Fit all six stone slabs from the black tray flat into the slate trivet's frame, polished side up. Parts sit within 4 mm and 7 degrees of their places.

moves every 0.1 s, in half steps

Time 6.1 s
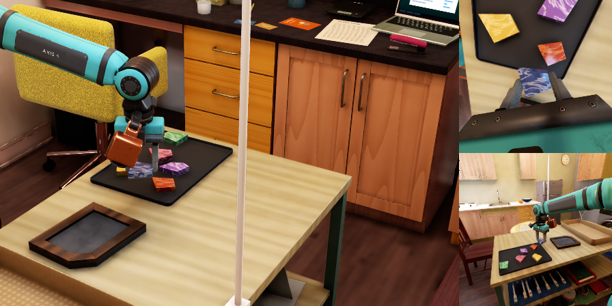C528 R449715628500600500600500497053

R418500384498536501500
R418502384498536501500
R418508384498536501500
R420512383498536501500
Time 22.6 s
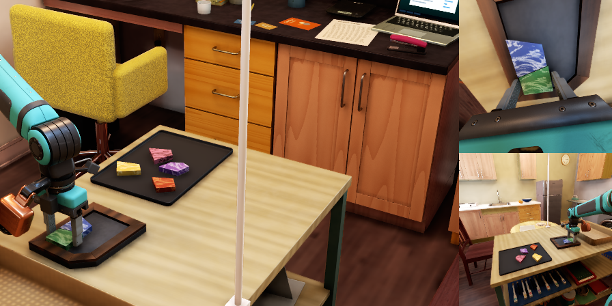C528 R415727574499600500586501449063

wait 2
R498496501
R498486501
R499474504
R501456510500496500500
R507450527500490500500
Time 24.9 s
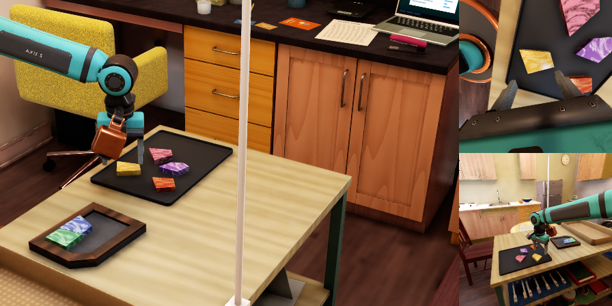C528 R437722652499600499600501510077

R512514547502484499500
R506508523
R501502508502496499500
R499500503
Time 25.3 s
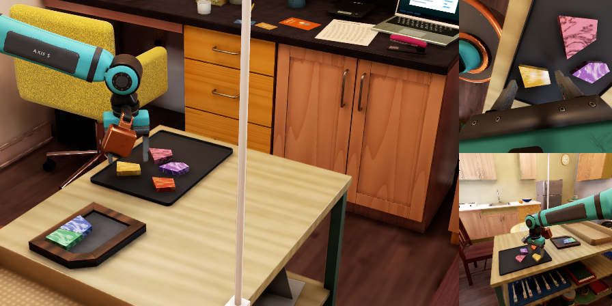C528 R439724658500600499599501517077

hold
hold
R498502501
R497510499
R497518499
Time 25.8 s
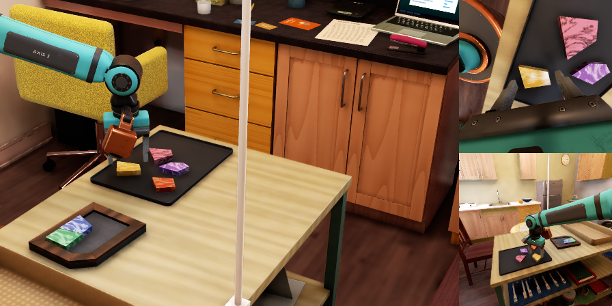C528 R439725658500600500598500517077

R498524501
R496524501
R498518501
R498510501
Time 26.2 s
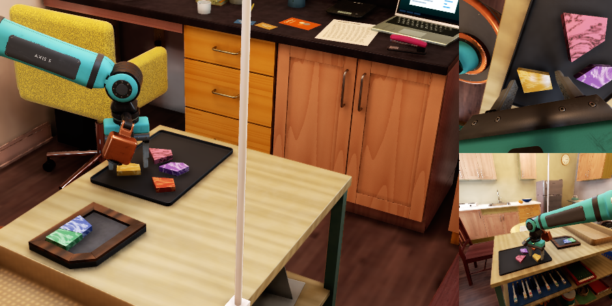C528 R439729658500600500598500517077

R498504501
hold
hold
hold
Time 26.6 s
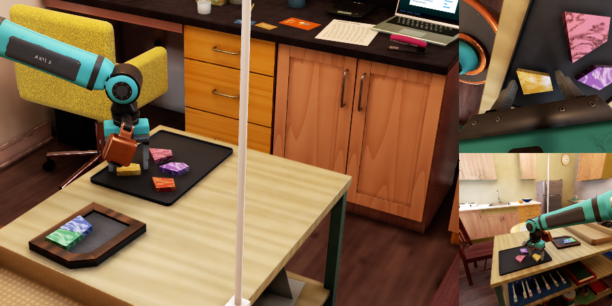C528 R439730658500600500598500517077

R498498501500500500478
hold
hold
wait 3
R498484501
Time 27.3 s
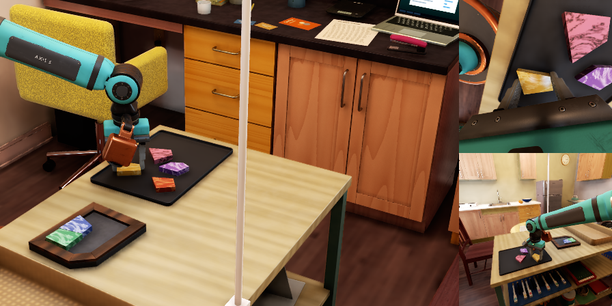C528 R439730658500600500598500517058

R497470499
R498448494500494500500
R497436486499486498500
R498434469500468500500
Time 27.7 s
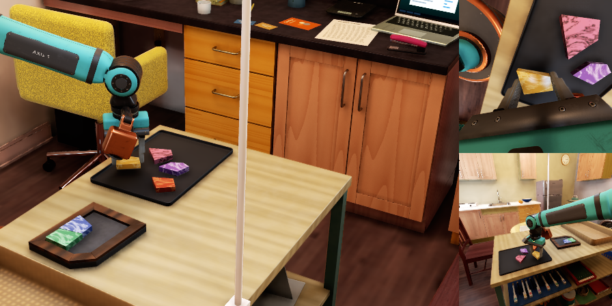C528 R439725658500600500598500519058

R497444448500450500500
R498464427500428500500
R498482412500414500500
R497494404499406498500
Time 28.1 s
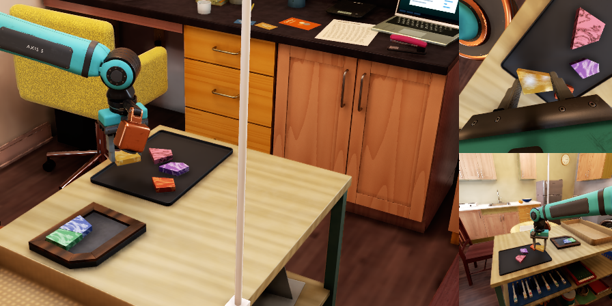C528 R438716647500600500584500554058

R498498401499404498500
R498498401499404498500
R498498401498404501500
R496498402498402501500
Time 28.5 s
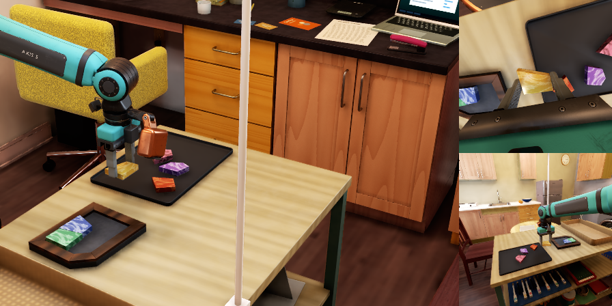C528 R439716630500600501541499591058

R496498402498402501500
R496498402499402498500
R498500401499402498500
R498504401500402500500
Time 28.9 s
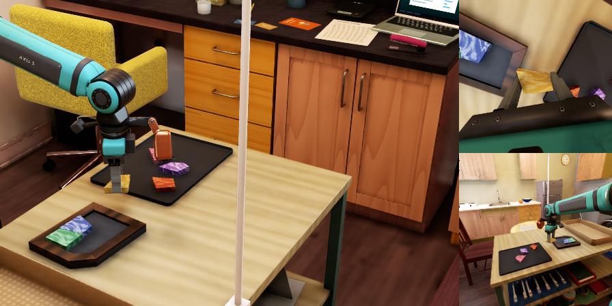C528 R438716613500600501484500599058

R496508402498404501500
R497514404498406501500
R496516408500410500500
R497516423500422500500
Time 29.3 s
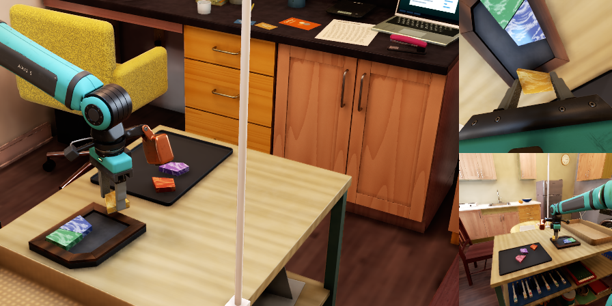C528 R438718596500600500434500575058

R498514439500438500500
R498508463498460501500
R499504479498478501500
hold
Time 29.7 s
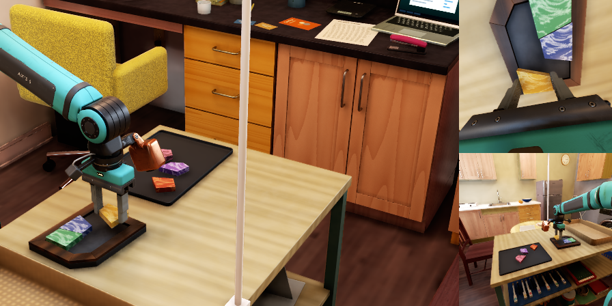C528 R438721588500600500415500552058

hold
hold
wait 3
R498500501
R497502499
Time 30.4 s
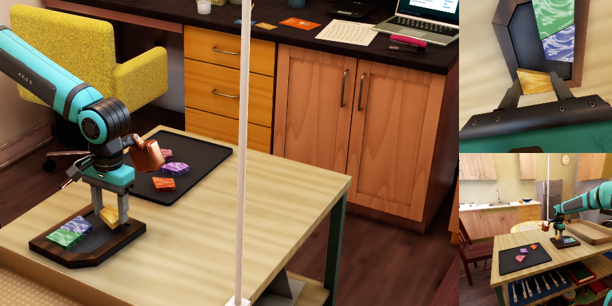C528 R438721587500600500414500552058

R497506499
R497508499
R498510501
R498512501
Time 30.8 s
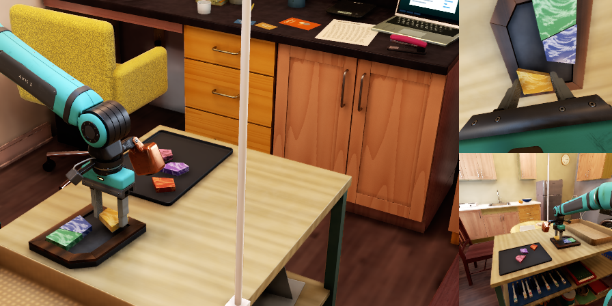C528 R438723587500600500414500552058

R498512501
R498512501
R499510503
R501508504
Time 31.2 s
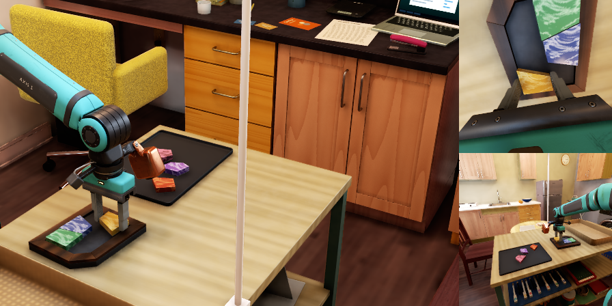C528 R438725587500600500414500552058

R503506503
R503506501
hold
hold
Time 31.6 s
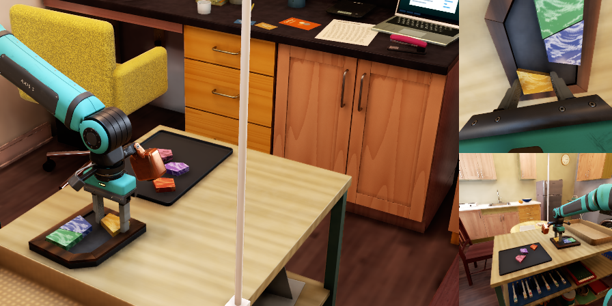C528 R439727587500600500414500552058

hold
R498500501500500500510
R498500501500500500505
hold
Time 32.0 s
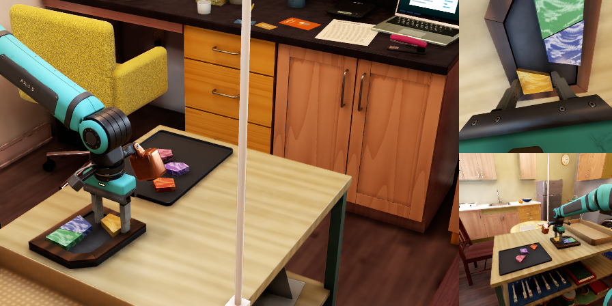C528 R439727587500600500414500552063

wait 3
R498494501
R498486501
R499470503500504500500
R501456508500508500500
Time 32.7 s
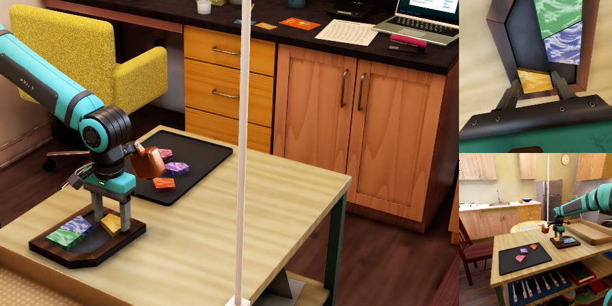C528 R439725587500600500414500552063

R508450523500520500500
R515456544500532500500
R524468566500542500500
R529482585500546500500
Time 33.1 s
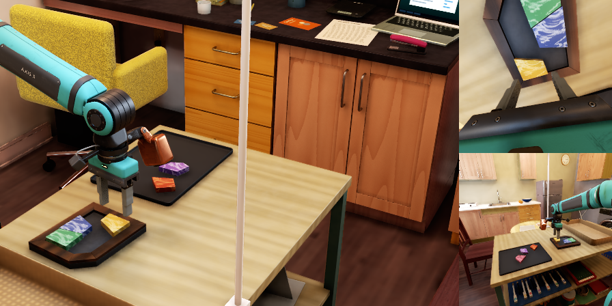C528 R441718593500600500424500565063

R535492596500546500497
R537498602500546500500
R537498602502546499500
R537498602502546499500
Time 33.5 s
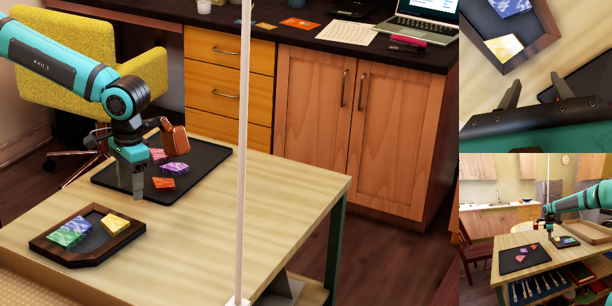C528 R447717610499600499445500583060

R537498602501546497500
R537498602499546498500
R537498602499546498500
R536500600502546499500
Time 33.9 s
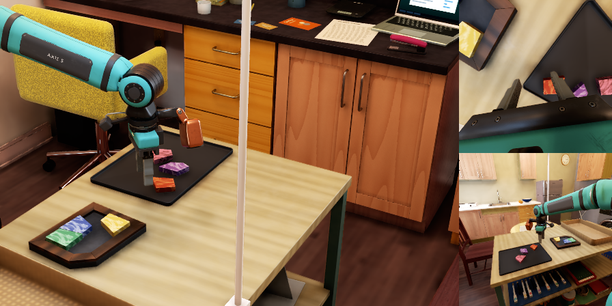C528 R454717627500600499469501595060

R536506600502546499500
R536512600502546499500
R536518600501546497500
R535522598501546497500
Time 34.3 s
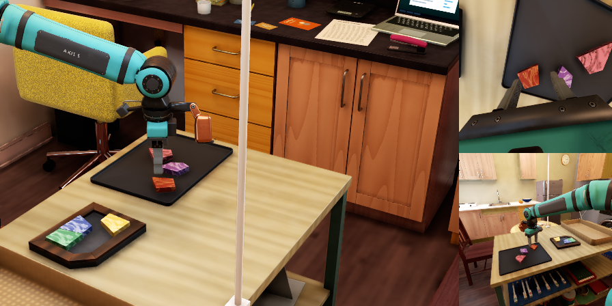C528 R461719644500600500496500600060

R532522588502546499500
R527522573502544499500
R517516551500536500500
R508510529500524500500
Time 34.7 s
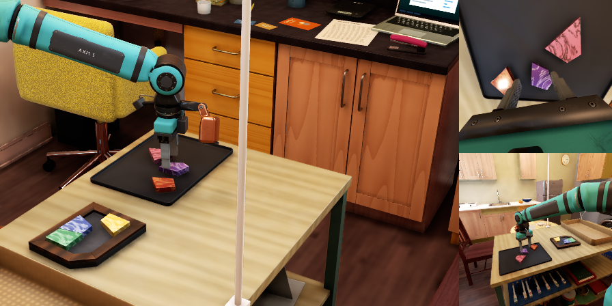C528 R466723658500600500523500597060

R503504514
R499500504502504499500
hold
hold
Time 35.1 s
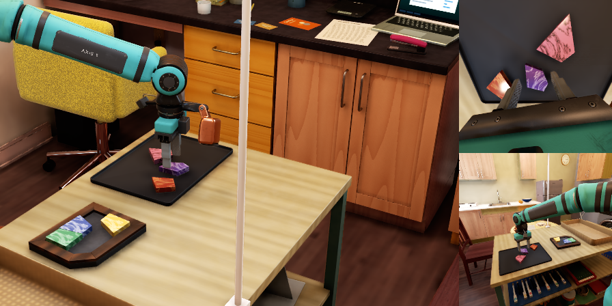C528 R466724660500600500528500596060

R497498499
hold
R497502499
R498510501
R498520501
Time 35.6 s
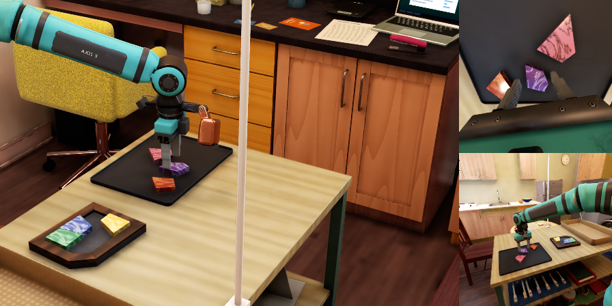C528 R466724659500600500527500596060

R498526501
R497524499
R497516499
R497508499
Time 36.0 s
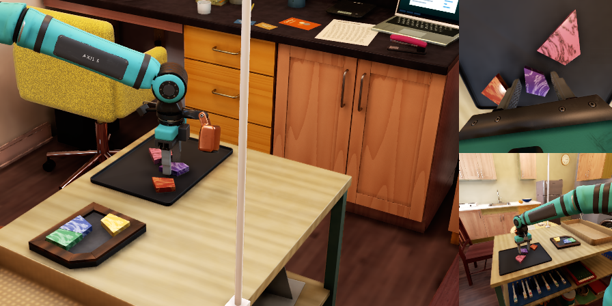C528 R466729659500600500527500596060

hold
hold
hold
R498498501499500498480
hold
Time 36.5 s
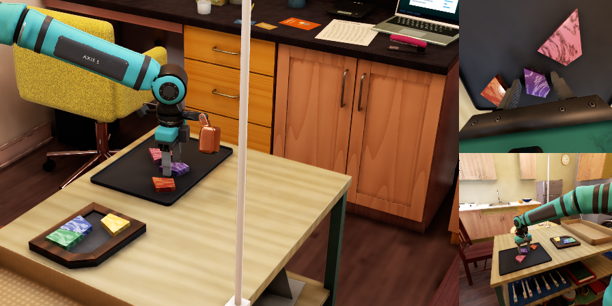C528 R467730659500600500527500596054

hold
R496496501500500500500
hold
R498496501500500500497
R497496499500500500497
hold
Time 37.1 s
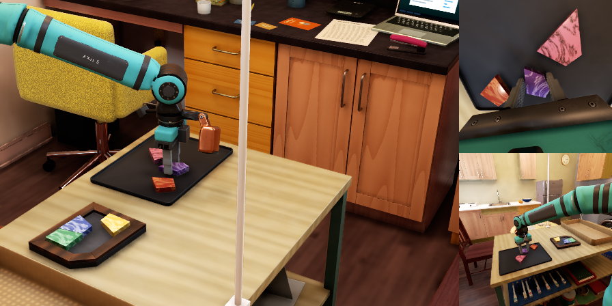C528 R466730659500600500527500596043

hold
R498498501
R498496501
R498484501
R497468499
R496448495500506500500
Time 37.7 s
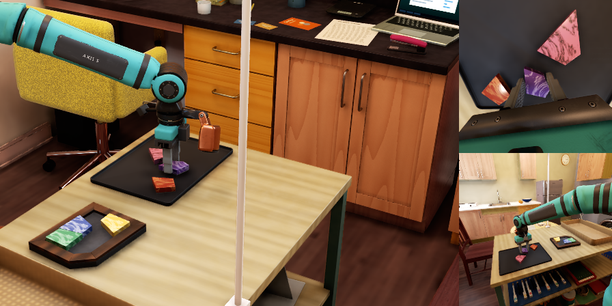C528 R467728659500600500527500596043

R491436486500512500500
R485434467500530500500
R476440447500548500500
R467460427500570500500
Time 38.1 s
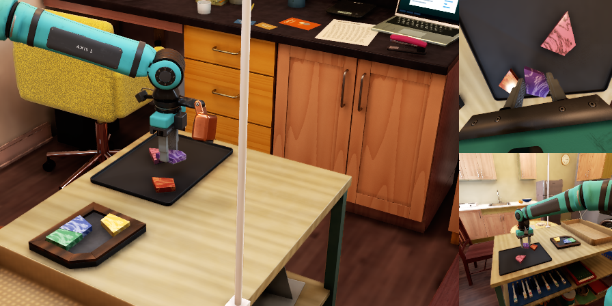C528 R465718655500600500541500591043

R462478412500582500500
R459492404498588501500
R458498400498590501500
R458498400498592501500
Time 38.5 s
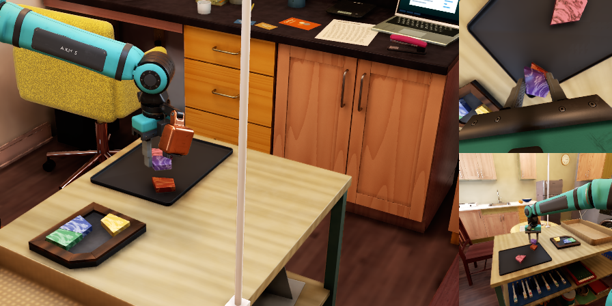C528 R459715641500600501576500565043

R457498398498592501500
R457498398498592501500
R457498398498592501500
R456498401498592501500
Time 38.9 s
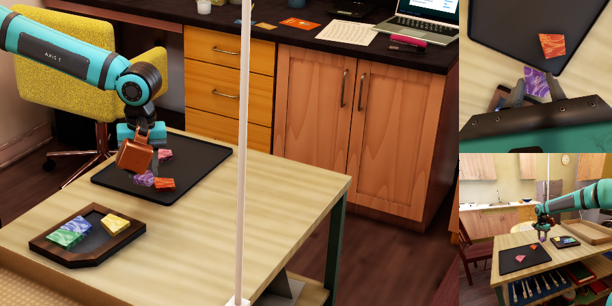C528 R452715624500600500599500516043

R458498400498592501500
R458498400498592501500
R457500398498592501500
R457500398500592500500
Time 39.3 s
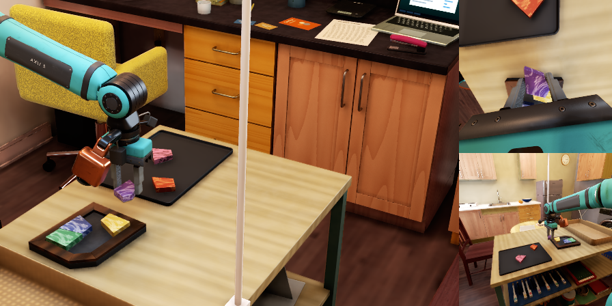C528 R445715605500600500590500456043

R458502400500592500500
R458506400500592500500
R458512400499592503500
R458516402499590503500
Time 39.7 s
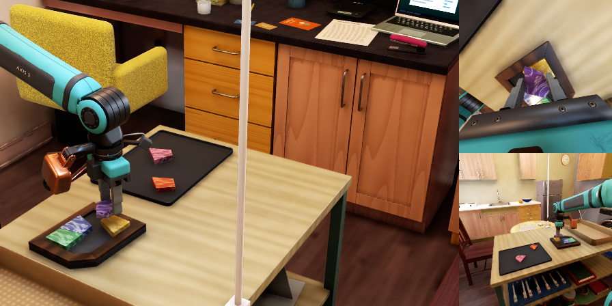C528 R439716590501600501559500420043

R460520406499586503500
R467518420498574501500
R472516438498558501500
R483510462498536501500
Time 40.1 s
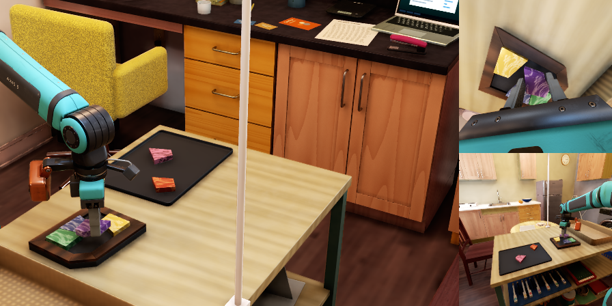C528 R432720574500600501514501401043

R489506480498518501500
R496500493500506500500
hold
R500498500500500500500
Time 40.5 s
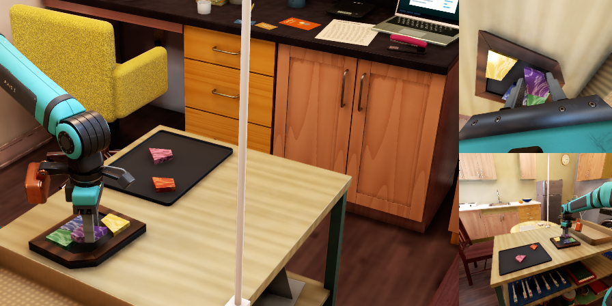C528 R431721571500600500502500400043

hold
hold
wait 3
R496498501
R494502500
